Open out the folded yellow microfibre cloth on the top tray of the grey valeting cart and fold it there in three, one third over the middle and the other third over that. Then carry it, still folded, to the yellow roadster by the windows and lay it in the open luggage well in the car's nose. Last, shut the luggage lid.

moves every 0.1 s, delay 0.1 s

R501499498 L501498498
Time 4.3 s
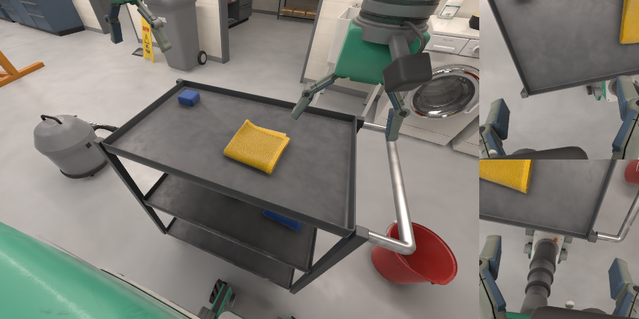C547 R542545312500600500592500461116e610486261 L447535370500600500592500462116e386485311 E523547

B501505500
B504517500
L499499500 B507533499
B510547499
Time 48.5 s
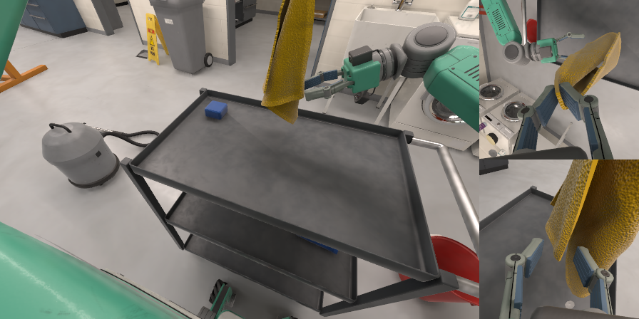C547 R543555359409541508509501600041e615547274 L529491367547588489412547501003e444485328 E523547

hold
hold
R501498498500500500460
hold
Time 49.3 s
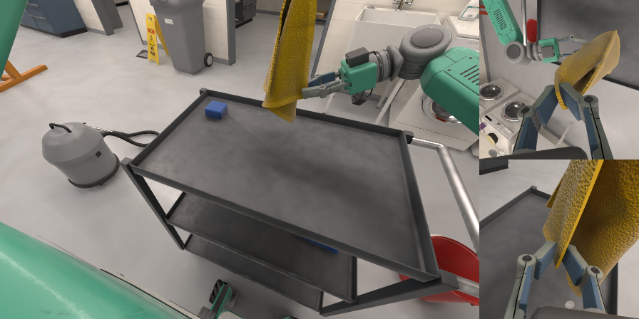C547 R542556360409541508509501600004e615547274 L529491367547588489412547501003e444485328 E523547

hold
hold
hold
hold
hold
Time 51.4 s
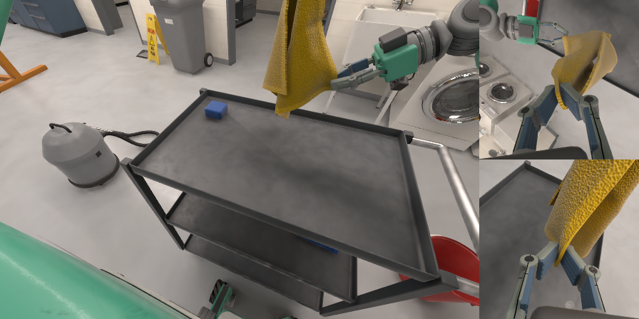C547 R558549357420557519517491598004e625539268 L530492370548588501414547480003e440483328 E523547

R529483497504506486500e509480491 L500502507500485500500
R527483498503506486500e505478495 L501504508500485500500
R526481500503507486500e503476495 L501508509500484500500e501503501
R526480501503507485500 L500510510500482500500e501503502
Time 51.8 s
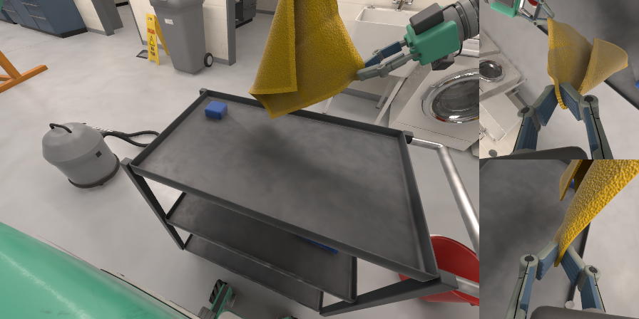C547 R570543357435570528523482596004e630530264 L530494374547588511420547462003e439482327 E523547

R526480502503507484500 L500513511500482500500
R525480503503508484500 L501513512500482500500
R522481503502508484500 L501515512500483500500
R520482504502507484500 L501515511501484500500
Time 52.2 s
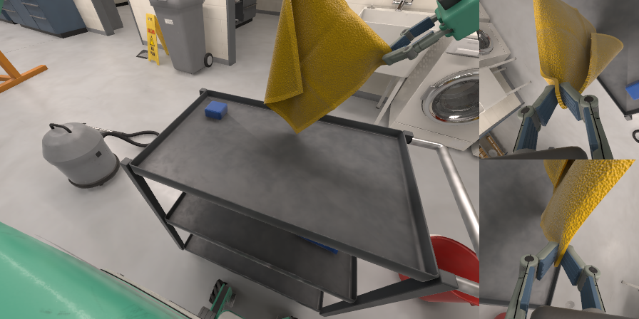C547 R581535358455581537528473592004e631519261 L531500379543588522433547443003e438482327 E523547

R516484505502507485500 L501515511501485500500
R513486506502507486500 L501516511500486500500
R511487507502507487500e487487506 L502518511500487500500
R511487508502508487500 L502520512500487500500
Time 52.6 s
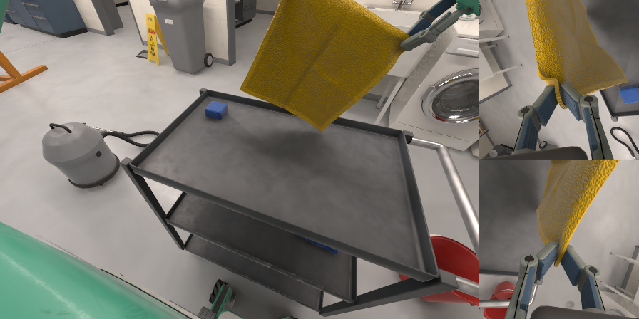C547 R588529361476587543530465589004e627509261 L531507384537588531446547430003e439482327 E523547

R510488509502508487500 L502522512500487499500
R509488509502508487500 L502522512500488499500
R508490508501507489500 L501521511500489500500e511511506
R507491506501506490500 L501518509500491500500
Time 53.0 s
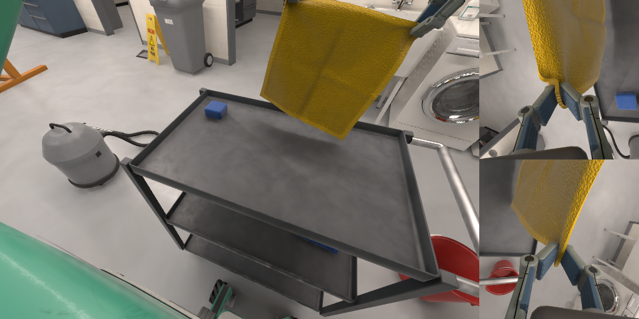C547 R592525365495589546533458585004e622503263 L533515389532588536458547423003e442484328 E523547

R505493504501505493500 L501514507500493500500
R503494502501504495500 L500508504501495500500
L499502501
hold
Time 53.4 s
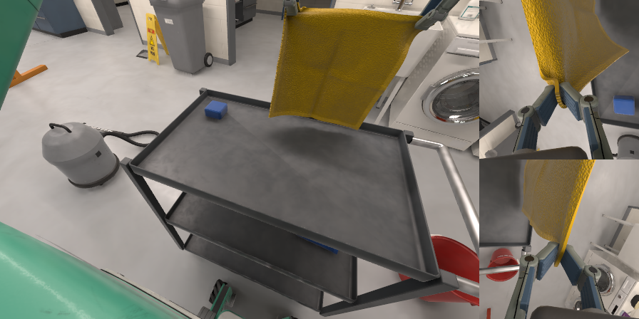C547 R594523367508588547534454582004e617499264 L533522393528587539466548419003e444486329 E523547

hold
hold
hold
hold
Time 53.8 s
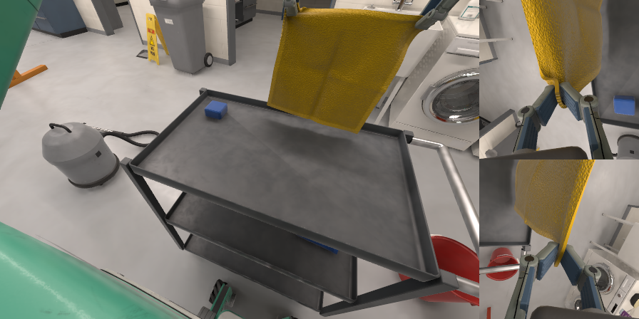C547 R594522367508588547534454582004e617499265 L533522393528587540466548419003e444486329 E523547

hold
L499499499
hold
hold
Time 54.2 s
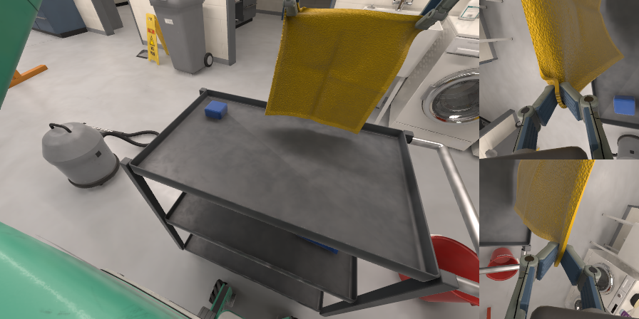C547 R594522367508588547534454582004e617499265 L533522393528587540466548419003e444486329 E523547

hold
hold
hold
hold
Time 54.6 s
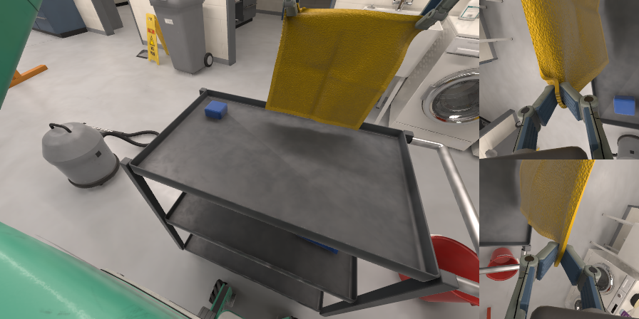C547 R594523367508588547534454582004e617499265 L533522393528587540466548419003e444486329 E523547

hold
hold
hold
hold
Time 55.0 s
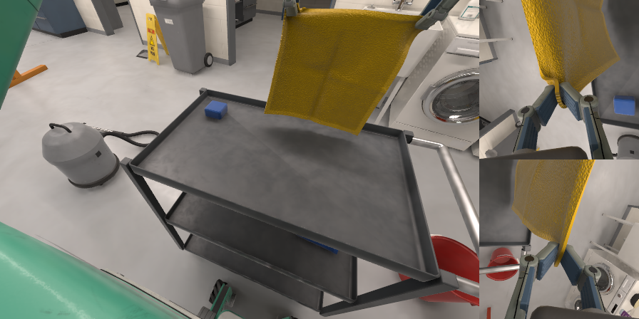C547 R594523367508588547534454582004e617499265 L533522393528587540466548419003e444486329 E523547

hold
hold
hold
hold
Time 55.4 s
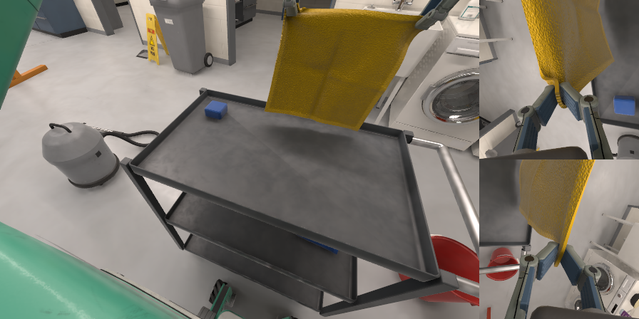C547 R594523367508588547534454582004e617499265 L533522393528587540466548419003e444486329 E523547

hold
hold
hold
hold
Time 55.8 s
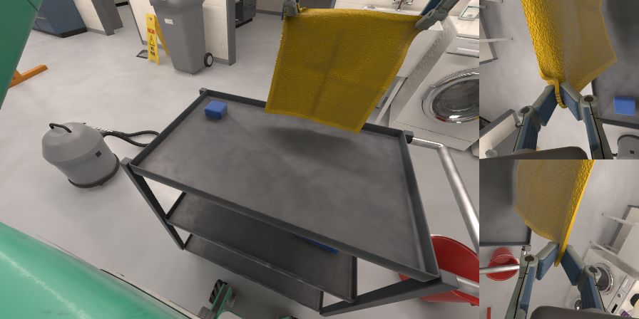C547 R594523367508588547534454582004e617499265 L533522393528587540466548419003e444486329 E523547

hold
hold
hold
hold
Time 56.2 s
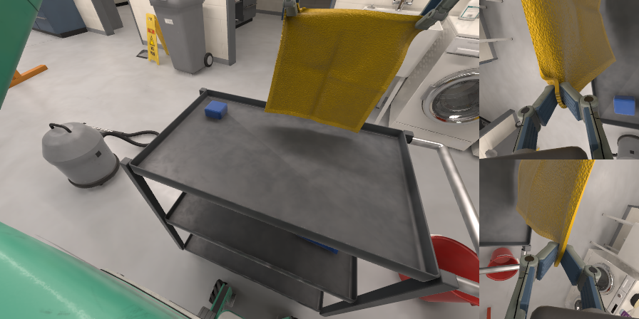C547 R594523367508588547534454582004e617499265 L533522393528587540466548419003e444486329 E523547

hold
R500499498
R499503496 L498503497
R498508493 L498508495
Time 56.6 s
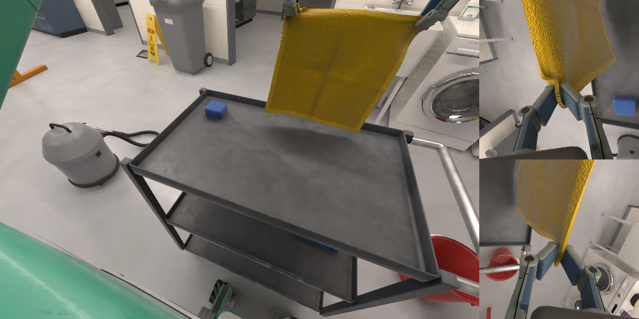C547 R594523367508588547534454582004e617499265 L533522393528587540466548419003e444486329 E523547

R496513489 L497513493
R494516485e513510495 L495516491
R492517479e515510493 L492517484499500501500
R490517474498500500500e515508491 L490517477
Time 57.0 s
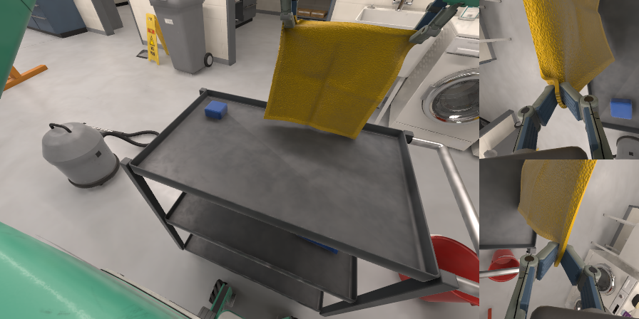C547 R592529363508588547534453582004e621501262 L532529390528587540466548419003e441486330 E523547

R487518468497501500500e514505490 L487518469498499502500
R485520464496501500500e514505489 L484520465498499503500
R485525463496501499500e514506489 L483525462497499503500e484500500
R485529462496501499500e513508490 L483530462497499503500e485502501
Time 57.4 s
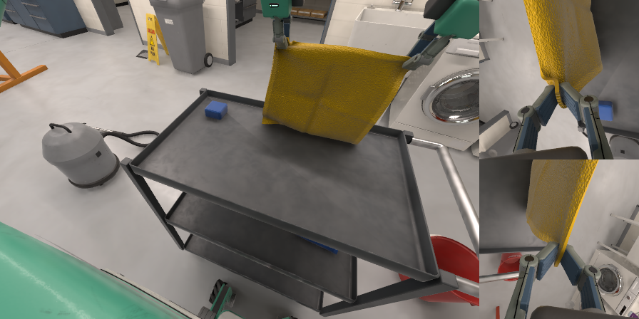C547 R587537350509589544534456583004e628503257 L527537378525589538465545418003e434484329 E523547

R485534462496501499500e513510491 L483535463498499504500e489502501
R485538461496501499500e512512492 L483538463498498504500e492502500
R485540462496501499500e510513495 L484540463498498503500e495503501
R486541463497501499500e508514497 L484542464498499503500e498504503
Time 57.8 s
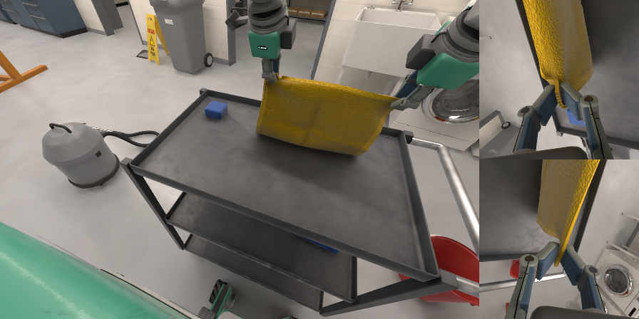C547 R581552335511591540535459584004e633506253 L521552363521591536465542416003e428484329 E523547

R486541465497501500500e507514499 L484542466498499503500e501505504
R487543466497501500500e505515501 L485543467498499503500e504507505
R487542467497501499500e503516502 L485542468499499503500e507509506
R488540468e502517503 L485541469e509509506
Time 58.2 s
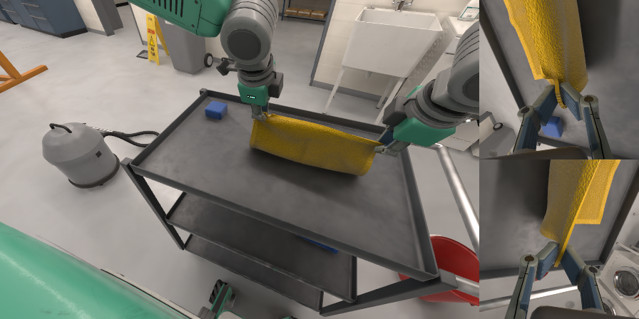C547 R576567323512592537535461585004e637511252 L516567351518592535465539415003e427486330 E523547

R489538469498501499500e502517504 L486538471500499502500e510509506
R490536470499501499500e501517505 L486537472500499502500e512511507
R491533474499501499500e500516505 L487533475e512512508
R492529477e500515505 L489529478e511512507
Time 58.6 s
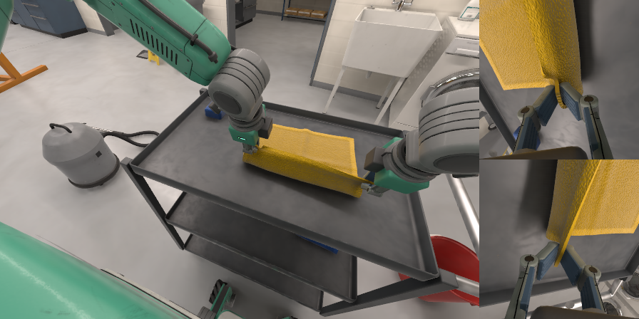C547 R571585310514593535535462586004e637517253 L510585338516592535465538415003e431489332 E523547

R494523481e500513504 L490523482e509512506
R495517484499500500530e499511503 L492518486500500501530
R496509489 L494510491
R498503492 L495504494
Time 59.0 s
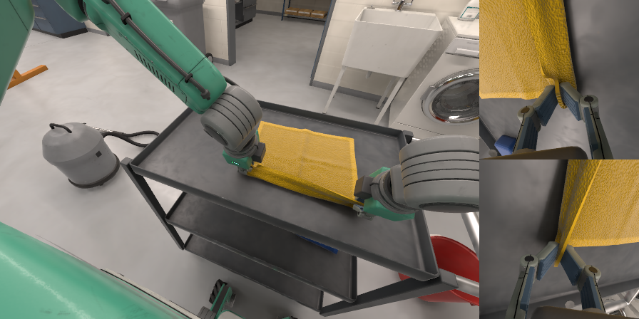C547 R568593304514593535535463586004e637522255 L508594332516592535464538415003e434493334 E523547

R500499494 L496499495499499501500
R500497495499501500500 L496497496
R499496495498500501500 L497495496498500501500
R499494496497500501500 L497494497497500502500
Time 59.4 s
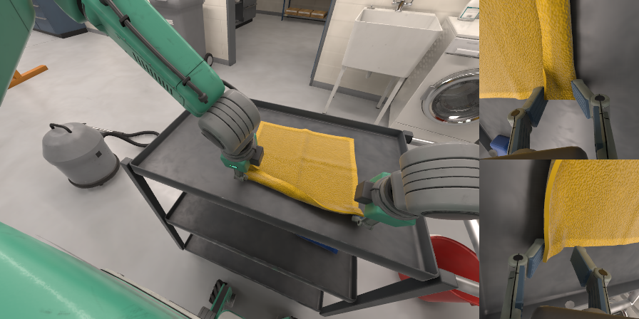C547 R568594302514593534536464586034e637523255 L506594330515593534465537414034e434493334 E523547

R498492496494500502500 L498493497494500503500
R497490497492500503500 L500491496492500504500
R496488498489500505500 L501488496489500505500
R496487499486500506500e499499501 L501487495486500505500
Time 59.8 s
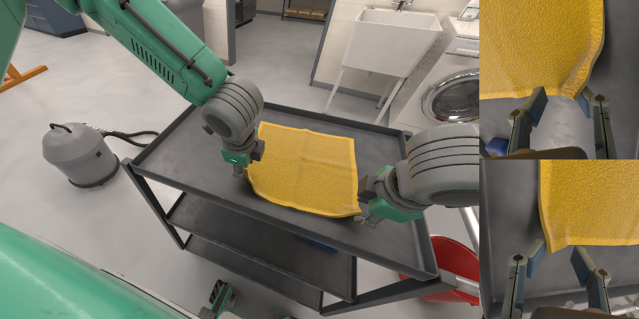C547 R568591301511596525537473589034e638521254 L506591329510596526463527411034e433491333 E523547

R496486499485500506500 L502486495485500506500
R495488498486500506500 L501488496486500506500
R496490498489500505500 L501490496489500505500
R497492498492500503500 L501493497492500503500
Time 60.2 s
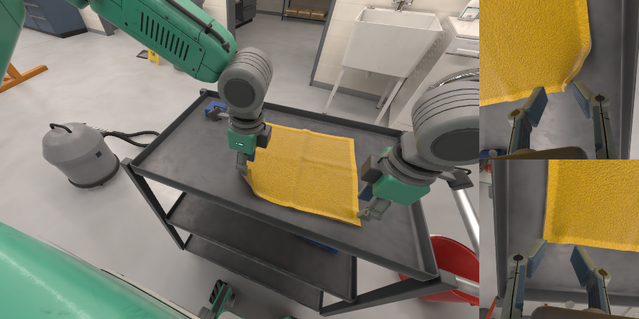C547 R566586300502600505538495592034e637520255 L506586328502600506462506408034e431492333 E523547

R498495499496500502500 L500495498
L499498499498500500500
hold
L500499499500500500500
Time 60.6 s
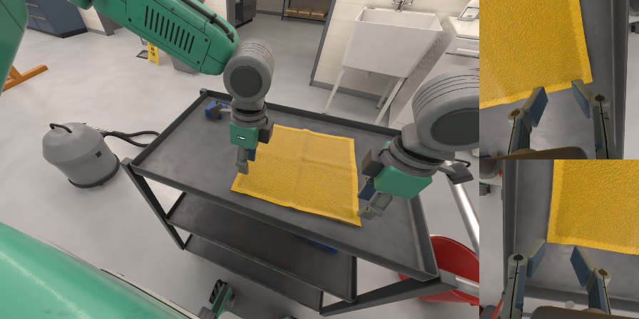C547 R566585300499600500538501592034e637520255 L507585327500600500462500408034e431493334 E523547

hold
hold
hold
R500499500 L500498499
hold
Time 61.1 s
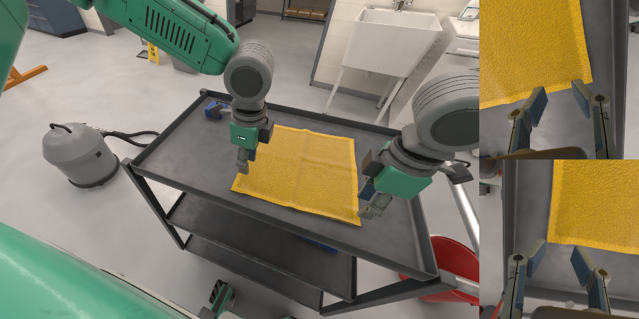C547 R566585300499600500538500592034e637520255 L507585327500600500462500408034e431493334 E523547

hold
L500499499
hold
R499501499 L499501497
R498505499 L497505493
R497511499 L495511488e502506503
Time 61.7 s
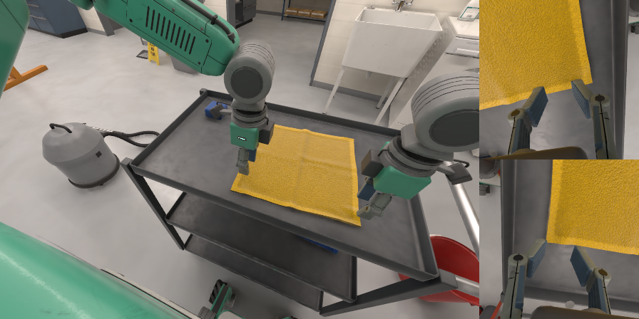C547 R566586300500600500538500592034e637520255 L507586327500600500462500408034e431493334 E523547

R496516500 L493516483e503508504
R496519501500500499497 L492519482
R497518500500500499497e499514505 L493518485
R498515499 L496515490
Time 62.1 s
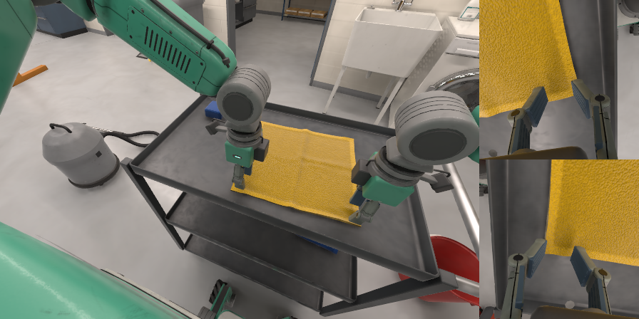C547 R564593301500600499538500592034e635523257 L504593321500600500462500408034e432495335 E523547

R499512499 L498511495
R499508499 L499508498
R499506499 L499506499
R500504499500500500490 L500504500500500500490
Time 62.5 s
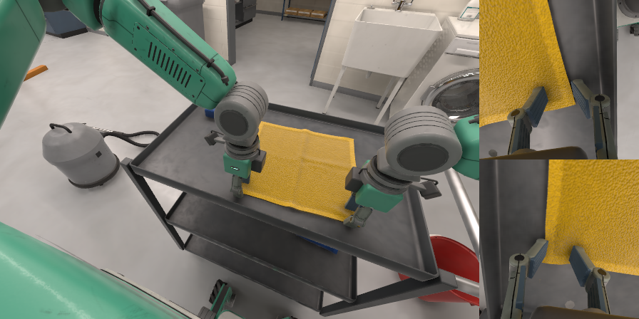C547 R564597301500600500539500592031e635526258 L504597319500600500462501408033e434497336 E523547

R501504501500500501490 L500504501500500501490
R501504501499500501490 L500503502499500501490
R501503500499500500490
R500503500499500500490 L499503500499500500490
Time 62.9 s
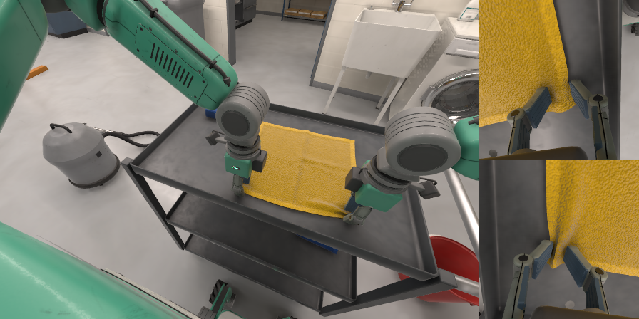C547 R564598302500600500539500592019e635527259 L504598320500600501462501408022e435497337 E523547

L499502499500500500490
R500503499500500500500 L499502499500500500490
L499502499500500500490
L499502499500500500492
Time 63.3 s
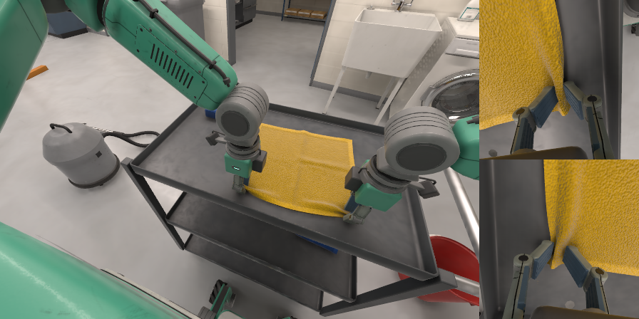C547 R564598302500600500538500592017e635527259 L504598320501600501462501408013e435497337 E523547

R500502499499500500493 L499502499500500500492
R500503499499500500494 L499502500499500501492
R500503499500500500494
R500503499500500500494 L499501500500500500494
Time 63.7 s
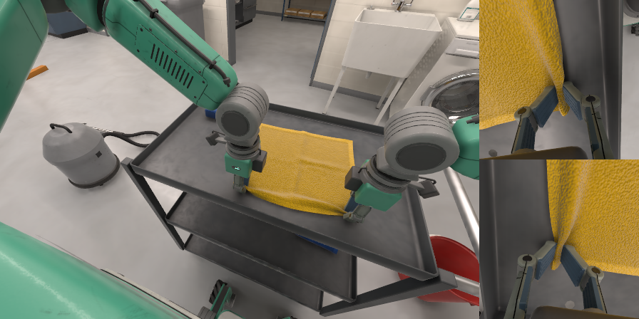C547 R564598302500600500538500592007e635527259 L504598320500600500462500408008e435497337 E523547

L499502500500500500495
L499502500500500500495
hold
hold
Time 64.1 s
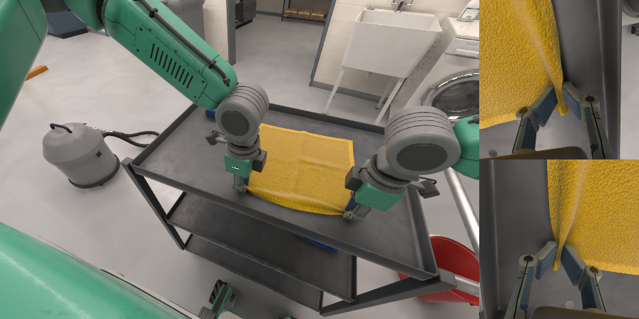C547 R564598302500600501538499592006e635527259 L504598320501600501462501408007e435497337 E523547

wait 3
R501499500 L499498501
R501493501 L500492503e496502500
R502487503 L500486505
R502481505 L500481506
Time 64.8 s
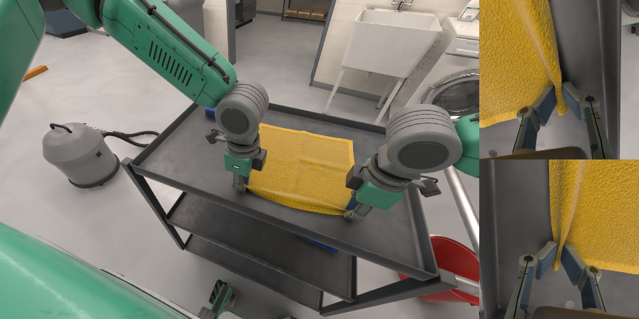C547 R564596302500600500538500592006e635526258 L504596320500600501462501408006e434496336 E523547

R503478508e499493500 L501478508
R503479511 L502480511
R505483515 L504483516
R506487518499500500500 L505487519499500501500
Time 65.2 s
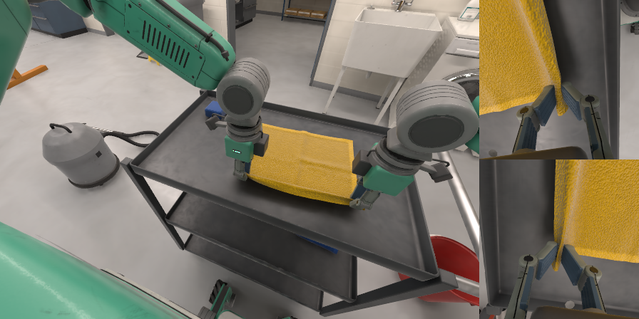C547 R566589306500600500538500592006e635523258 L505589324501600501462501408006e431494335 E523547

R507492521497500501500 L506492521497500501500e500510505
R508497523494500502500 L506497522494500502500
R507500524492500503500e490512513 L506500524492500504500
R507502523491500504500e488512514 L507501524491500505500
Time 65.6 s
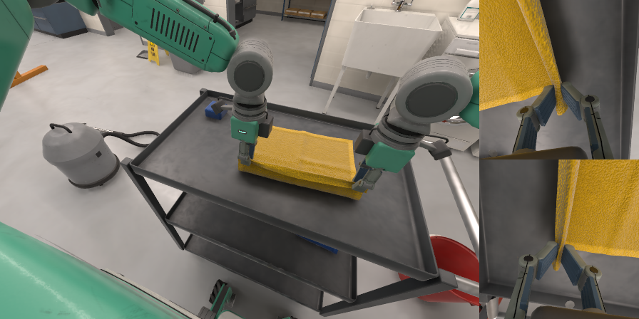C547 R569586314498600495538505592006e632521261 L507586333499600496462496408006e430496336 E523547

R507504521491500504500e486511515 L507504521491500504500
R507507519491500503500e485511515 L505507519491500503500
R505509516492500503500e486513514 L504510517492501503500
R504512513493500503500e485514515 L504512514493501503500
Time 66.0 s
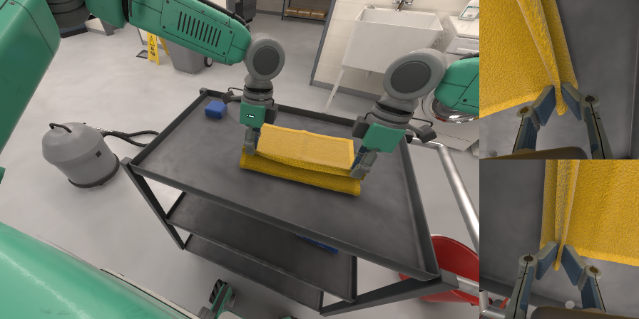C547 R571587323493598482538519591006e627525266 L510587342493598483462481409006e435503339 E523547

R504512511493500503500e487514511 L504511511494500503500
R503510508494500502529 L503509507494500503529
R502504504496500501500 L501505505
R501499502 L500500503499500501500
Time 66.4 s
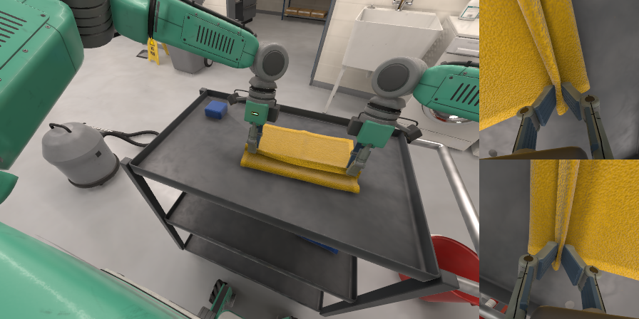C547 R573592329489595472537530588006e622530270 L512592347489596473463471412006e440510341 E523547

R501495502501500500500 L500495503
R501493504 L501492504501500500500
R502491507 L502490506
R503490509502500499500 L503490508502500499500
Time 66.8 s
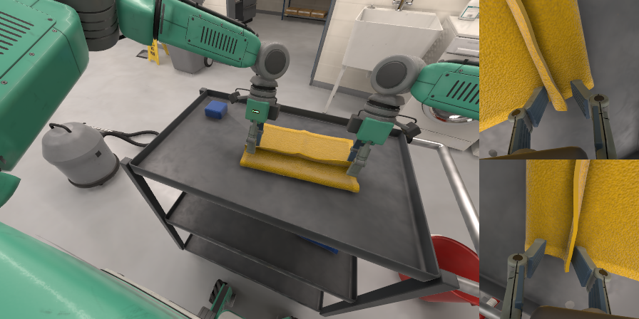C547 R573592330488595472536531588035e621530271 L512592349488595472463470412035e442510341 E523547

R505491512503500498500 L506491512503500498500
R509493516505500498500 L509493516505500498500
R513494521507500497500 L512494522507500497500
R516494525509500497497e493499505 L515494526509500496497
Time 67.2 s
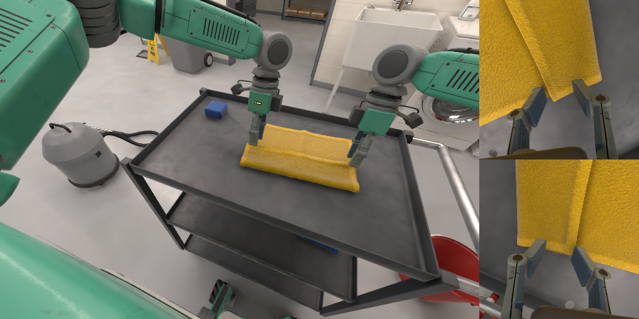C547 R576589336490596475537527589035e618528273 L514588354490597476463474411035e443509340 E523547

R517494528510500496500e492501505 L517493529510500496500e513503499
R518495529511500495500e492500505 L517494529511500496500e514505499
R518496527511500495500e492498505 L516496527511500496500
R516495524510500496500e493501505 L514496524510500496500
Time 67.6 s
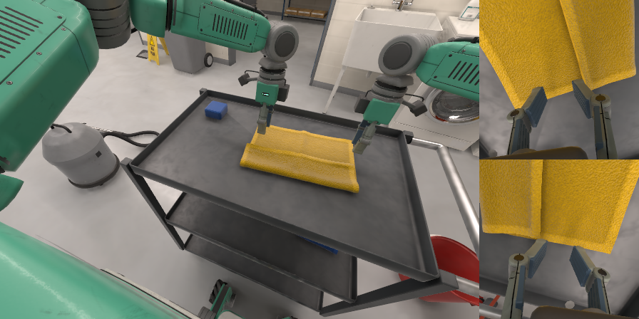C547 R583587347495599488538513592032e616527274 L521587366495599489461488409035e448509339 E523547

R512495518508500497500e494501504 L511496518508500497500
R508497511505500498500 L507497512505500498500
R504498505 L503498506
L501498501501500499500
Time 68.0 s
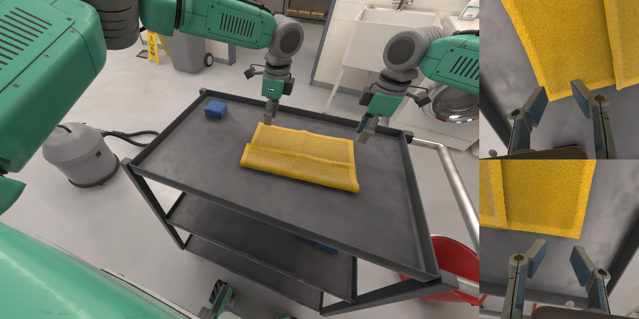C547 R588586356500600499538502592032e614526275 L526586375499600499461499408032e451510339 E523547

L500498498
hold
hold
hold
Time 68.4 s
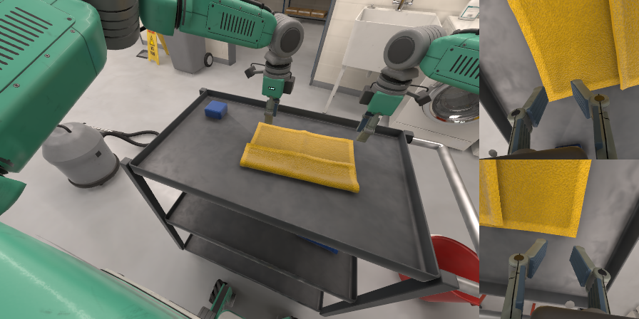C547 R588586356500600499538501592032e614526275 L526586375500600500461500408032e451509339 E523547

hold
R499498498
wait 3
R497502501 L497502501
R493506503 L495507503
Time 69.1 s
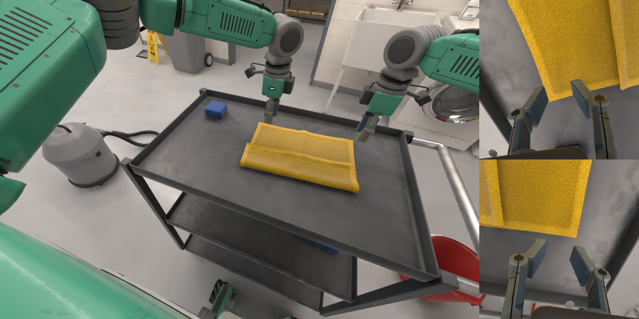C547 R588586356500600499538501592032e614526275 L526586375500600500461500408032e451509339 E523547

R488512506 L492513506
R486515507 L490515508
R488516506 L490516507
R490515504 L493515505
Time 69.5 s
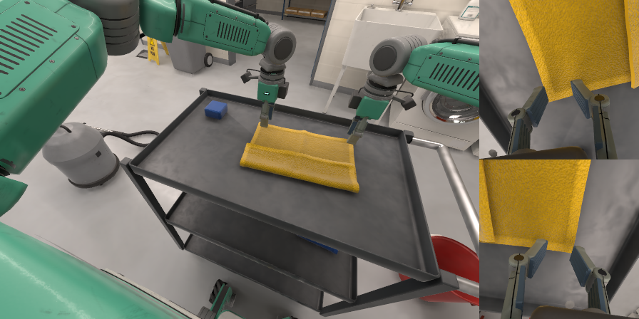C547 R583592359500600499538501592032e610528278 L523592378500600500461500408032e450512340 E523547

R495512502501500500500 L497512502
R498510500 L499509500
R501507499 L500507499
R500505498500500500490 L500505498501500500490
